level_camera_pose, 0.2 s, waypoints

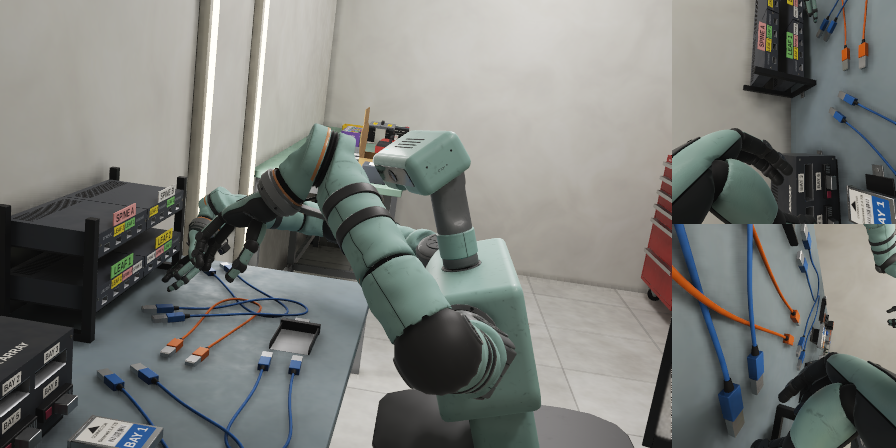R -279 501 1425, -66 70 -27, 38 0 -92, 26, tips 13 13 104, 13 66 105, 5 37 63. L -120 301 934, -33 87 -37, 74 0 -68, 41, tips 13 -13 104, 18 -66 105, 4 -66 105. Base. Camera 561, 3 23 97, 99 -11 0
R430625606434570473538500408026t500500500i500500500m500500500 L470575483467587463574500432041t500500500i500500500m500500500 B500500500

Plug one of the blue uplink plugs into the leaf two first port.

R430627606435571473538500408022t500505500i500496500 L470575483467587463574500433040t500499500
